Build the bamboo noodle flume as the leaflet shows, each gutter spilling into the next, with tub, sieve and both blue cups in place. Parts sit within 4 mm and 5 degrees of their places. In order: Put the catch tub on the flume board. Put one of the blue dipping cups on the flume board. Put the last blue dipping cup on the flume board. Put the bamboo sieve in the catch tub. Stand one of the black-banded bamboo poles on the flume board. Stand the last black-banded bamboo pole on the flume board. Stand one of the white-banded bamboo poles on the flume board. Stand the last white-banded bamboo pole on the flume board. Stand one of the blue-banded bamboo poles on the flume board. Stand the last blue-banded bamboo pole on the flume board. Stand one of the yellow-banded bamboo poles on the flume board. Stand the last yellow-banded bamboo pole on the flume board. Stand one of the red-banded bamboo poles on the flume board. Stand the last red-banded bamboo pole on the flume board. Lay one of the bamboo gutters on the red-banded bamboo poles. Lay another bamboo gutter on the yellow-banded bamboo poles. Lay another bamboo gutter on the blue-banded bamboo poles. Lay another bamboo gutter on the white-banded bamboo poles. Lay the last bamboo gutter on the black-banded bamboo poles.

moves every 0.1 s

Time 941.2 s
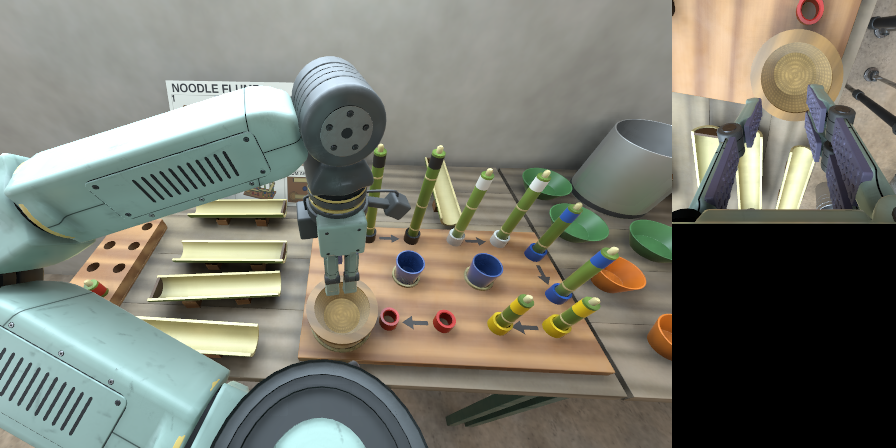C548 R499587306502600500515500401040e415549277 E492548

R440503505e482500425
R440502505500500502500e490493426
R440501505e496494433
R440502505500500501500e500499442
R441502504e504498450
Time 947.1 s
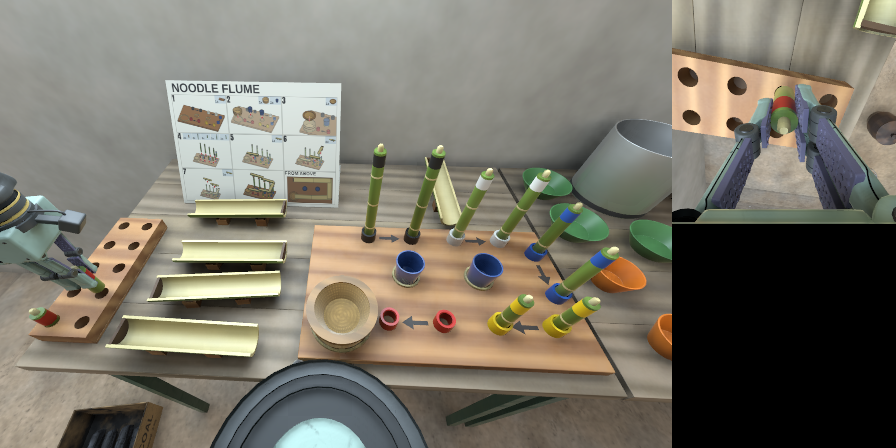C548 R386602312500600500515500401019e411554226 E492548

R542481497
R552484497
R556488497
R557492498
R558493498
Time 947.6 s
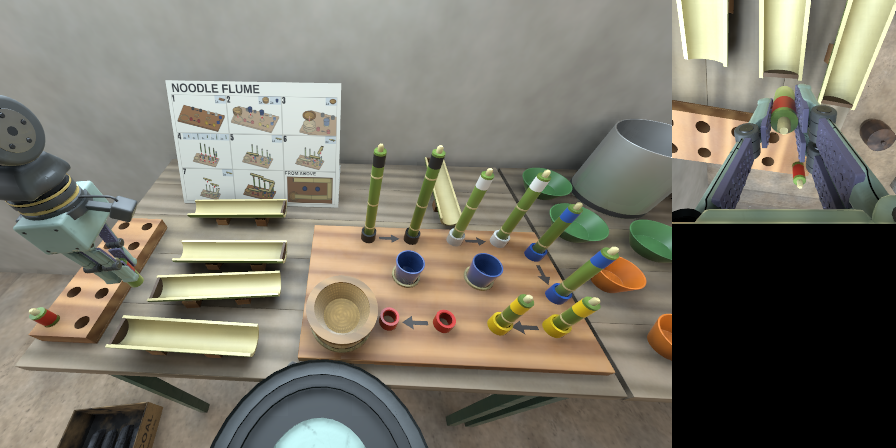C548 R411595311499600500515500401019e414548222 E492548

R559494498
R559495498
R558497497e504486506
R560497497e505483509
R560497496e499493516
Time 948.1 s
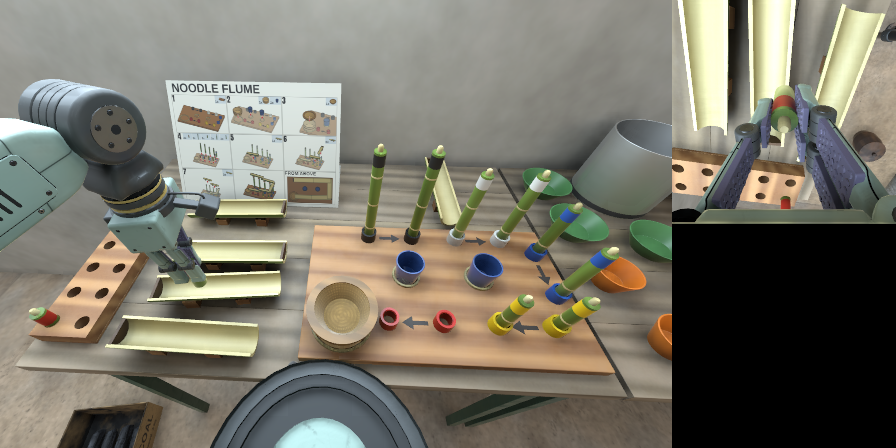C548 R441592310499600500515500401019e416541224 E492548

R559497496e494501523
R557498496e495499527
R558498496e495500535
R559497495e494503544
R559497495e497500549
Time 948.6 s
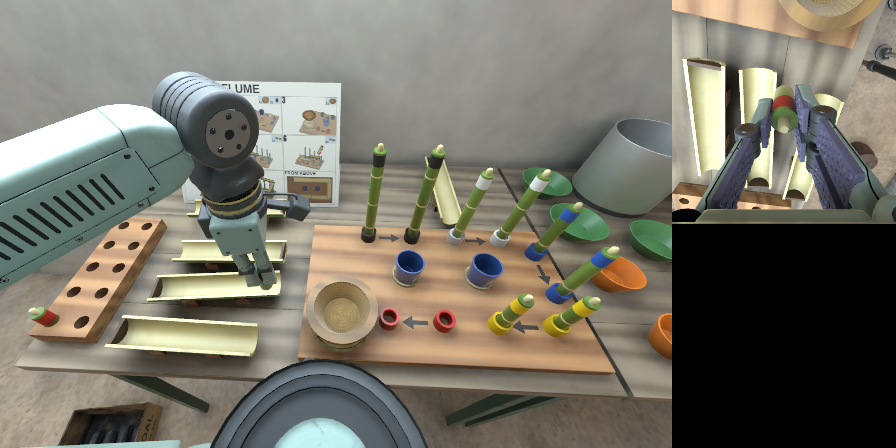C548 R471591308499600500515500401019e414540239 E492548

R560498494e502495554
R558499494e505500563
R558499494e510500568
R559499494e518499573
R558500493e526502576
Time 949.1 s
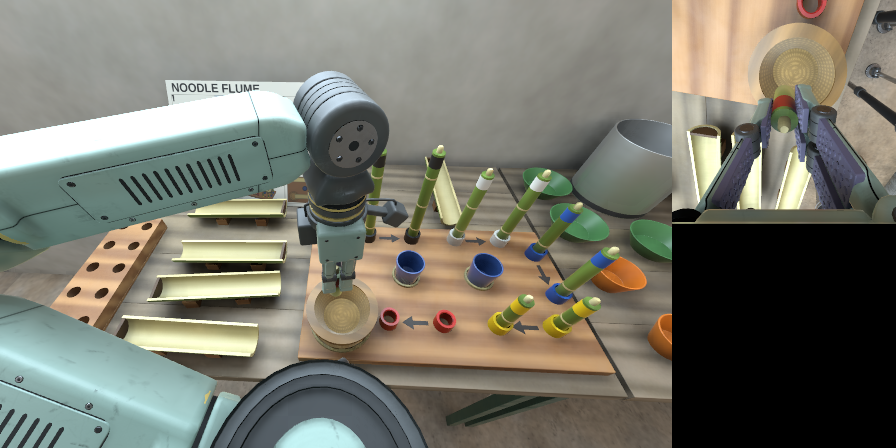C548 R498590305499600500515500401019e418538271 E492548

R559501493e536506581
R560504494e545509581
R558506494e552509572
R558509493e558509565
R555513493e559507553
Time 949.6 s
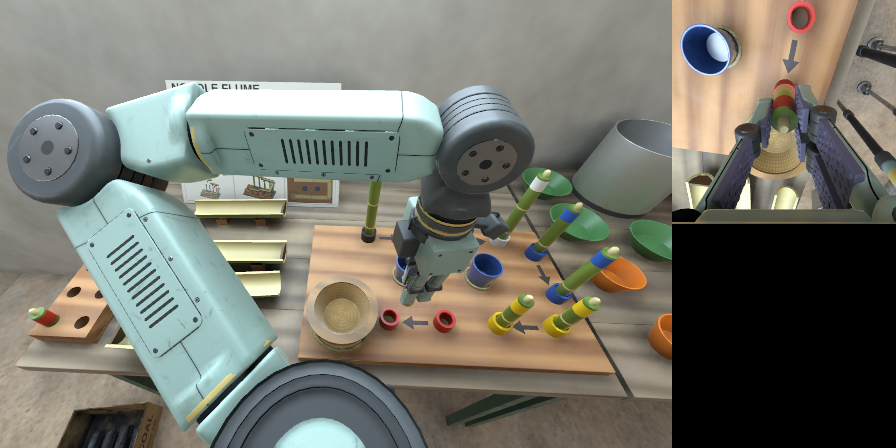C548 R530592302500600500515500401019e441540309 E492548

R547517495e552507540
R537518497e542515532
R524516498e527515521
R513512499e515510511
R505506500
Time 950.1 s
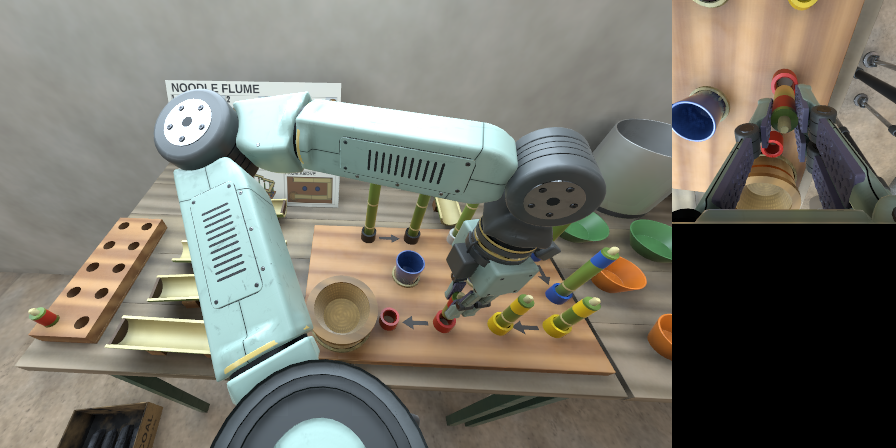C548 R546600300500600500515500401019e460545324 E492548

hold
hold
hold
R500504500
R500509500500500501500
R500513500
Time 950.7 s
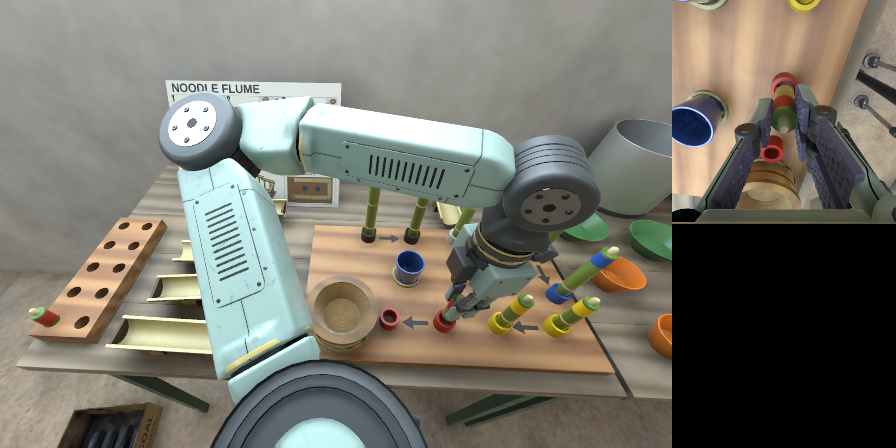C548 R547602300500600500515500401019e460546325 E492548

R500514500
R500514500
R499513500
R500511500
R500508500
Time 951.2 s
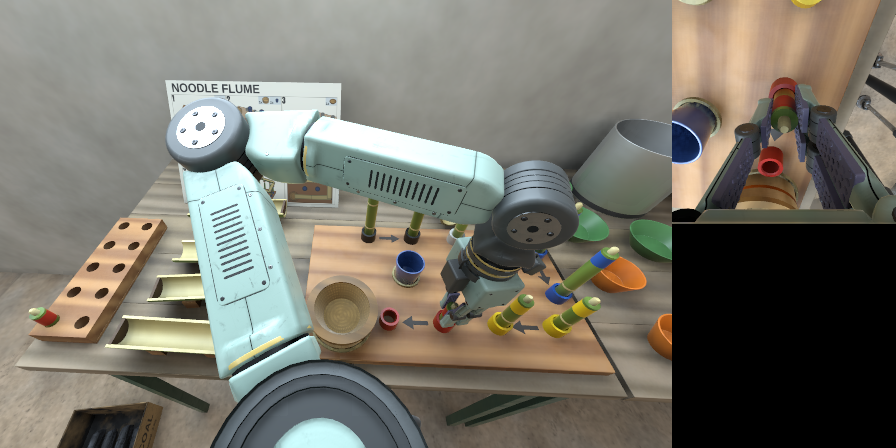C548 R547609300499600500515500401019e461548326 E492548

R500505500
R500503500
hold
hold
R500501500500500500521
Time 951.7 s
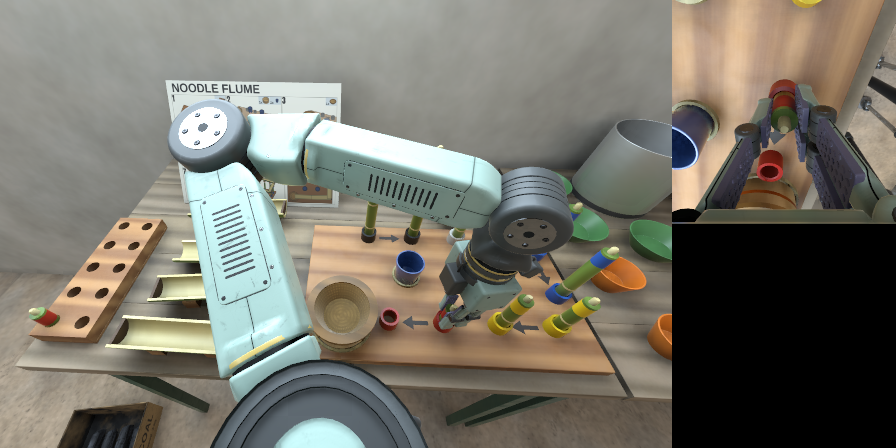C548 R547611300500600500515500401019e461549326 E492548

hold
hold
hold
hold
hold
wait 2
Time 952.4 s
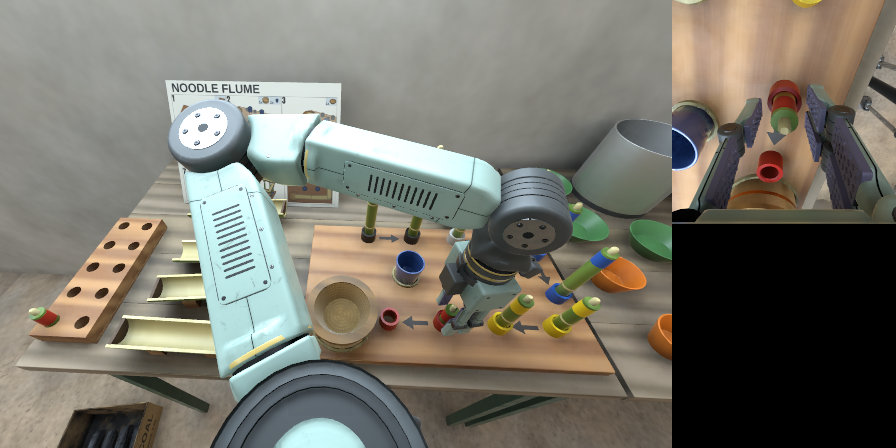C548 R547611300500600500515500401040e461549326 E492548

R500495500
R500489500
R500479500
R499472500
R495471500500500501500
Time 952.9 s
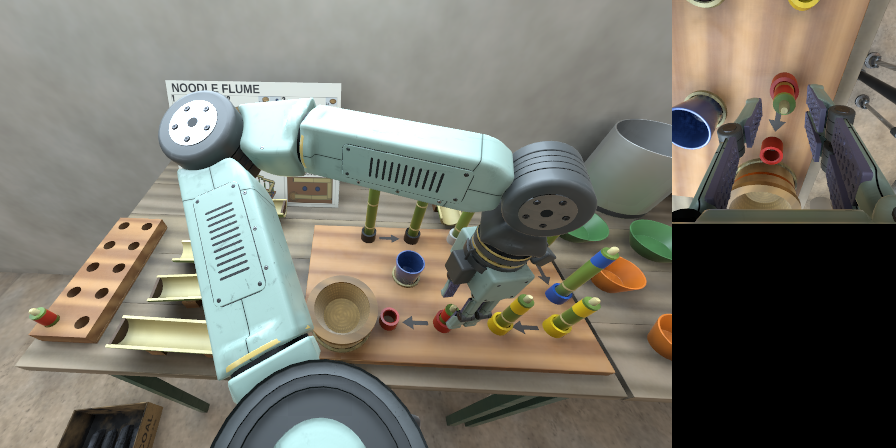C548 R547602300500600500515500401040e460546324 E492548

R488474501
R474478502500500502500
R460480503500500503500
R449484503499500504500
R445489503499500504500e450509467
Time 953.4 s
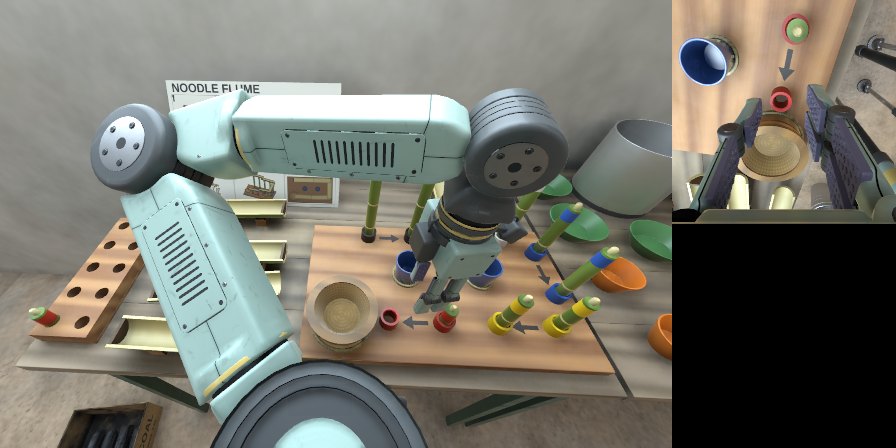C548 R529591301496600500515500401040e446546316 E492548

R443493503499500503500e447506456
R441495503499500503500e446501444
R440497503499500503500e449500436
R440499503500500503500e454497426
R442500502500500503500e463495422
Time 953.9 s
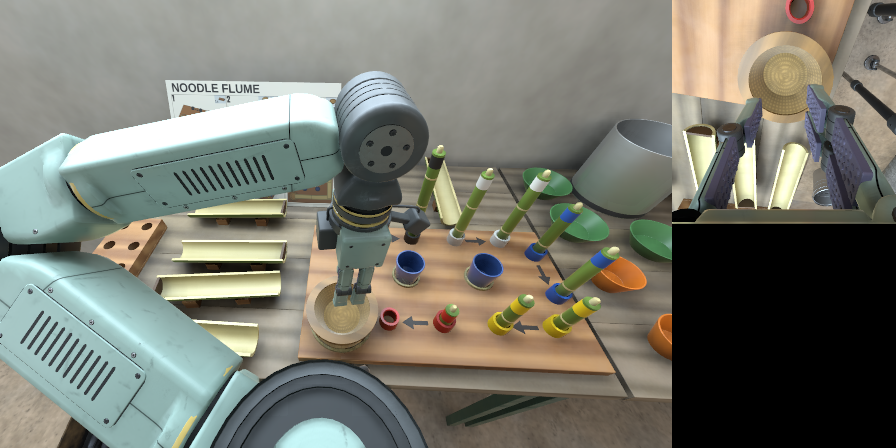C548 R499589302492600499515500401040e420548286 E492548

R442501502e472493417
R441501502e481493415
R440501501500500502500e488498421
R440501500e497498427
R440502501500500503500e503496434
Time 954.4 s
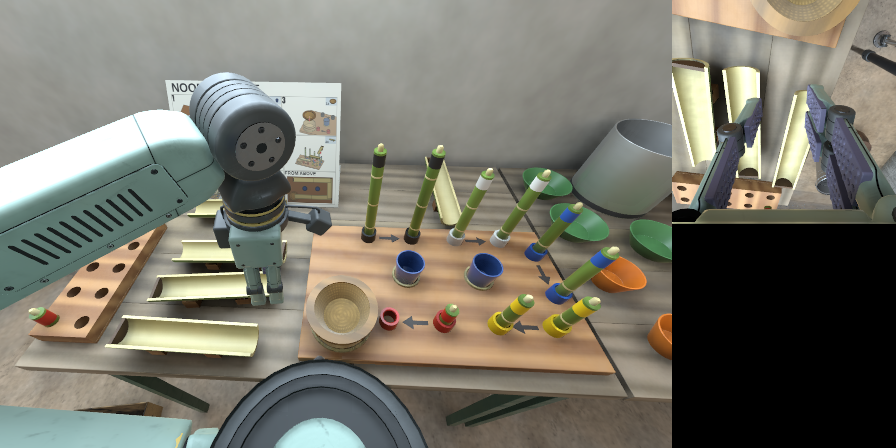C548 R469589302490599499515500401040e411547246 E492548

R440502501e508494440
R441501500500500502500e509498452
R440501499500500502500e507505461
R442501499500500503500e509499467
R441501499e509499473
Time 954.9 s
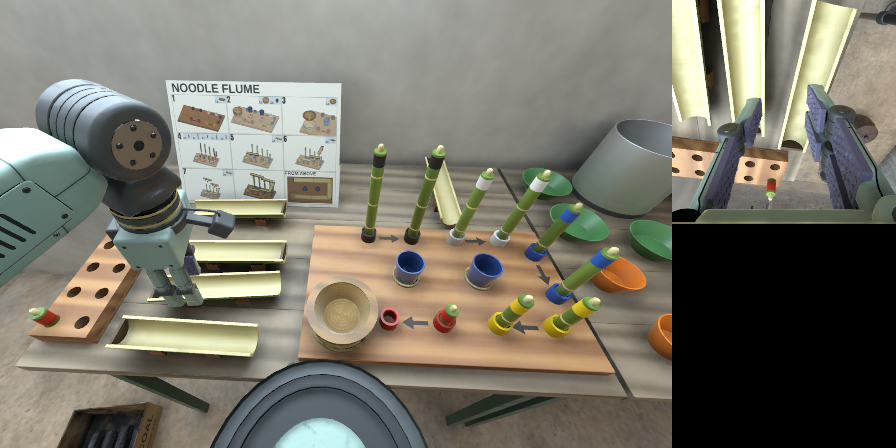C548 R441590302488599498515500401040e415547221 E492548

R441501499500500503500e505505481
R441502499e505503484
R441502499500500503500e508494487
R439501498500500503500e505497491
R439502498500500503500e500504497
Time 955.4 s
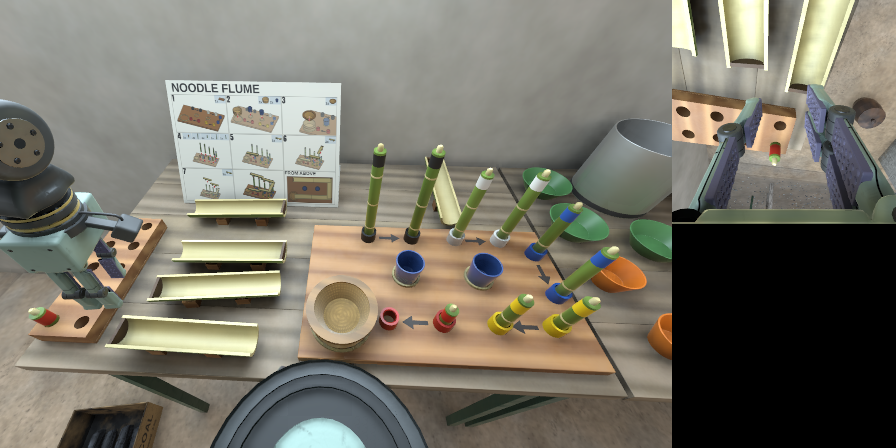C548 R408590300484599498515500401040e418546213 E492548

R439504499500500503500e497507501
R441505499
R442506499500501503500
R442508499500500504500
R450511499500500504500
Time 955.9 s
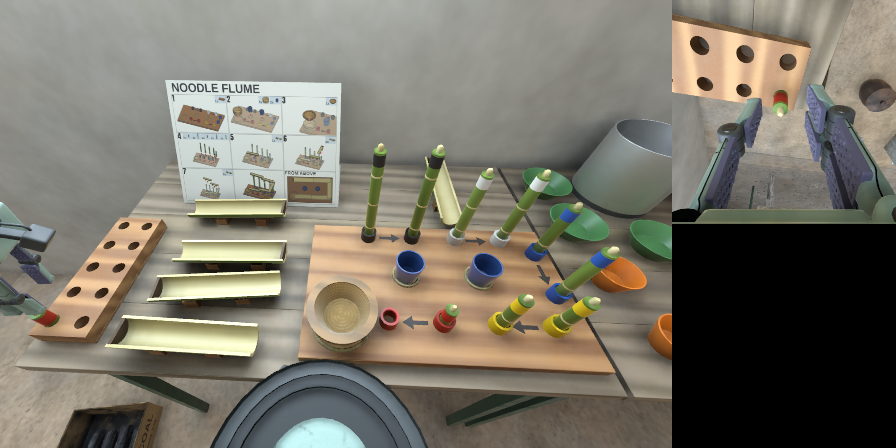C548 R379593299481598497515500401040e416550215 E492548

R461512499500500503500
R473512500499500503500
R485510501
R494507502500500502500
hold
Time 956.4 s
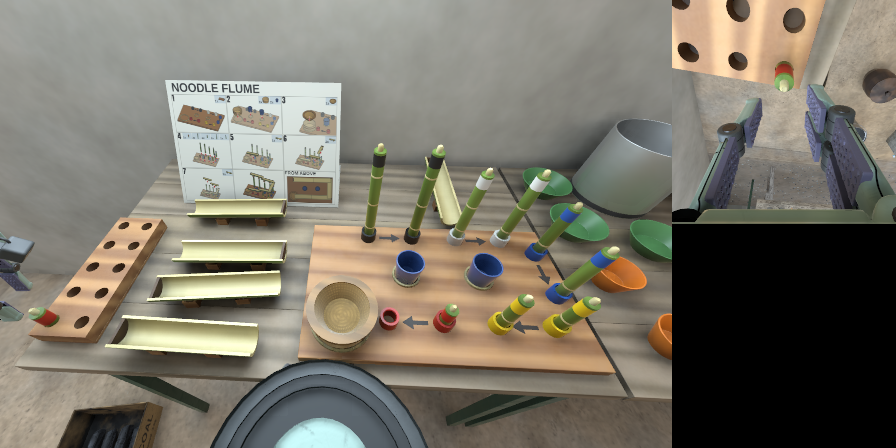C548 R369598298478597497515500401040e414553217 E492548

R500500501
hold
R500501500
R500505500
R500510500
R500517500
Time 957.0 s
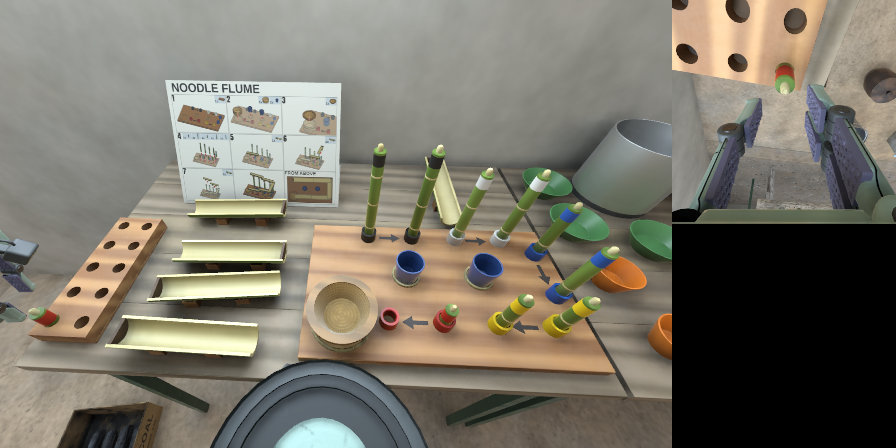C548 R369599298478597497515500401040e414554217 E492548

R501522500
R501524500
R500522500
R500518500
R500513500
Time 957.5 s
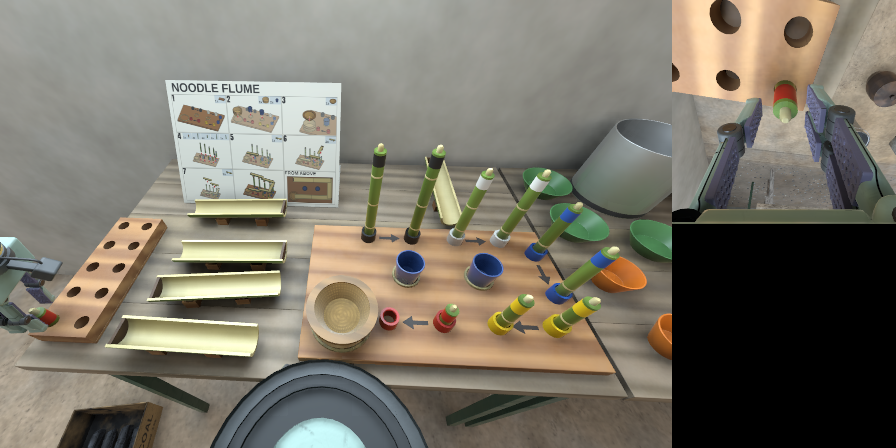C548 R369611298478597497515500401040e413559216 E492548

R500509499
R500505500
R500502500
hold
R500500500500500500460
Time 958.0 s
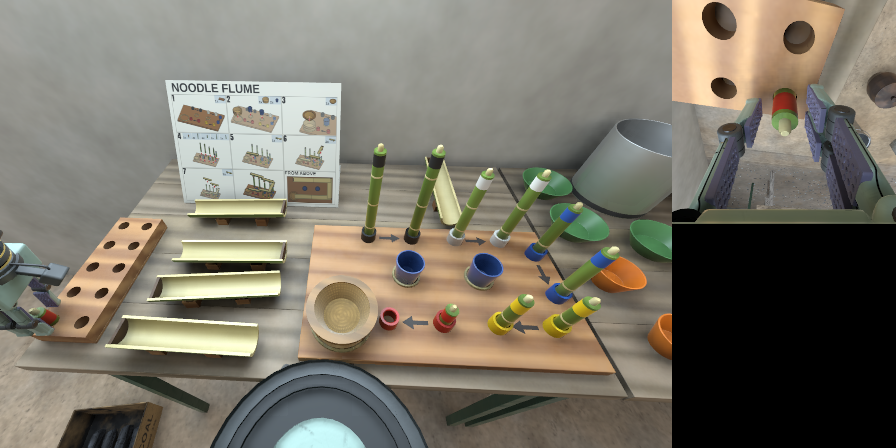C548 R369613298478597497515500401040e413560215 E492548

hold
R500500500
hold
hold
hold
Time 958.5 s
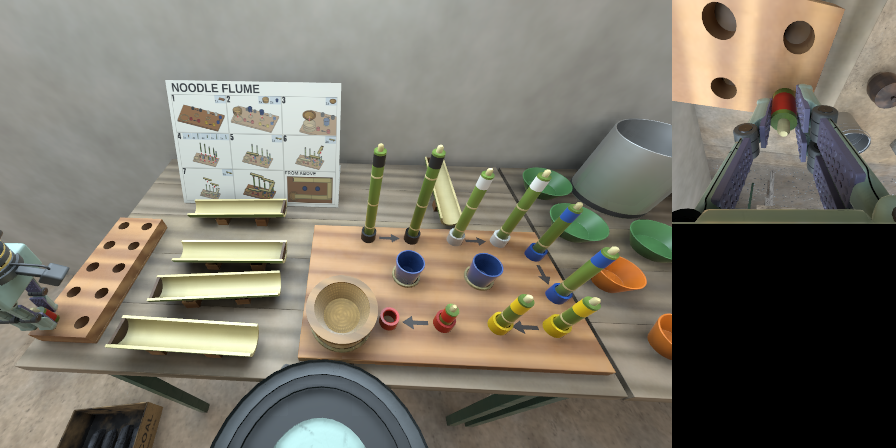C548 R369613298478597497515500401021e413560215 E492548

hold
hold
hold
hold
R500495500
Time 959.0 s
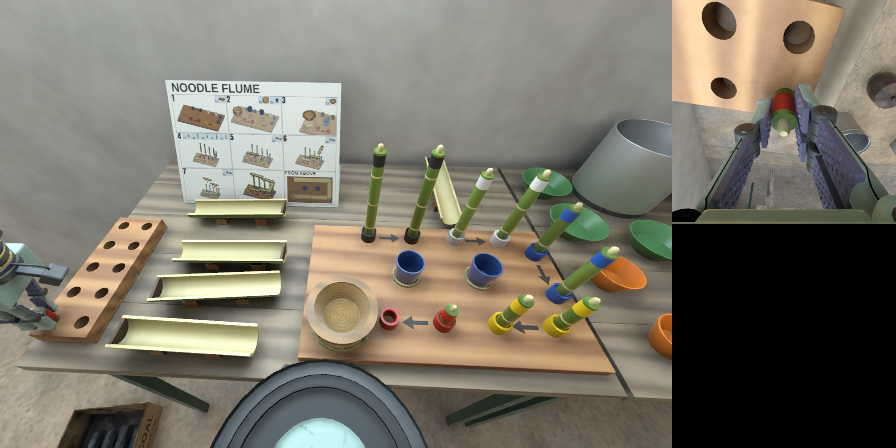C548 R369613298478597497515500401020e413560215 E492548

R500489500
R500482500
R500479500
R502481500
R504486500
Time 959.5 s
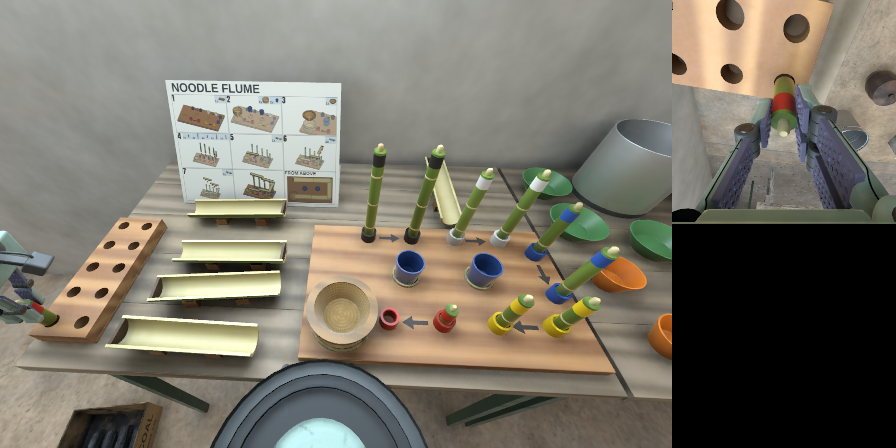C548 R369605298478597497515500401020e413556216 E492548

R511489500
R521489500
R533488501
R543486501
R551487501
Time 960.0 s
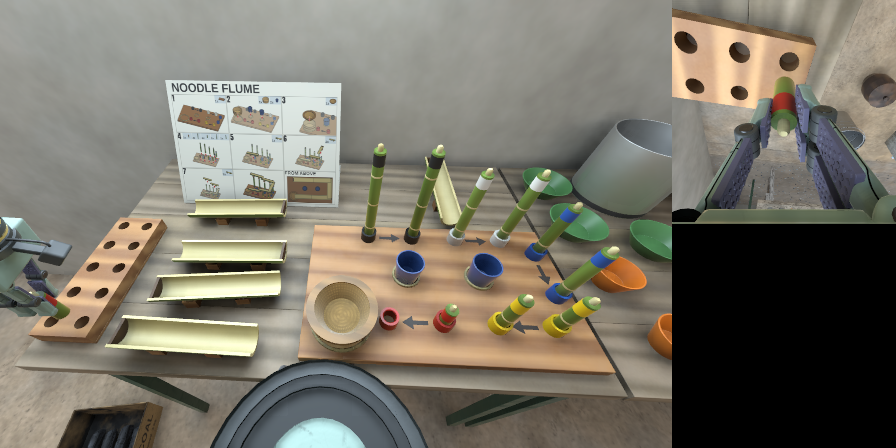C548 R382599299477597497515500401020e416552213 E492548

R555487501
R556488501
R556489501
R557491501
R556493502
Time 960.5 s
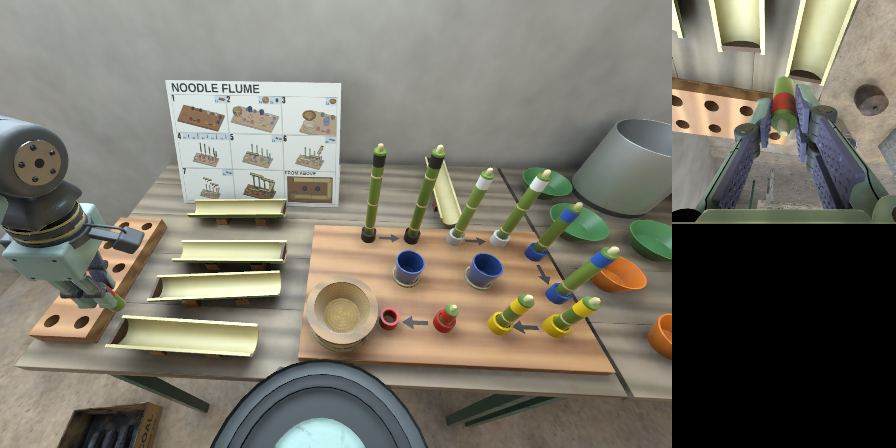C548 R410593300477597497515501401020e419545212 E492548

R558496502
R557497501
R558497501e496493519
R557496501e491499526
R558495502e491496532
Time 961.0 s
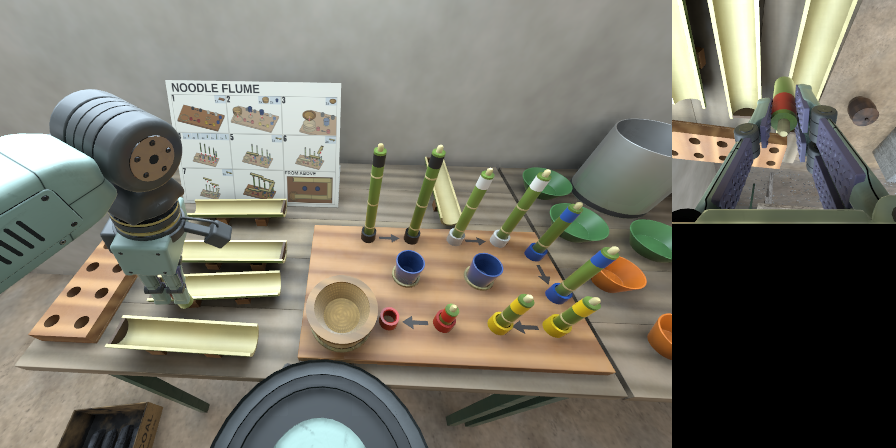C548 R439591300477597497515501401020e418541220 E492548

R558494501e491496540
R558493501e490498549
R558494501e493498556
R557494501e498494561
R558494501e504492566
